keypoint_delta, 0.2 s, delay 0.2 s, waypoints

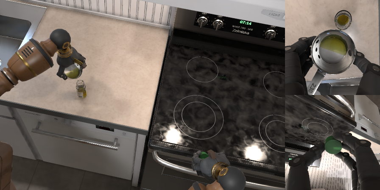R 288 1076 434, -9 80 59, -92 16 -35, 32, tips 0 -23 144, 23 11 146, 0 26 145, -23 10 146. L -228 1170 862, 5 99 14, -60 15 -79, 68, tips 0 44 145, 23 -37 146, 0 -41 146, -23 -35 146. Camera 1306, 6 84 54, 100 -7 0

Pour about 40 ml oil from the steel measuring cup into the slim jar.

R500500498486502496512498505t500528487i500487494m500480493r500489495 L501500500509498511492502489t500466492i500521496m500519497r500521496
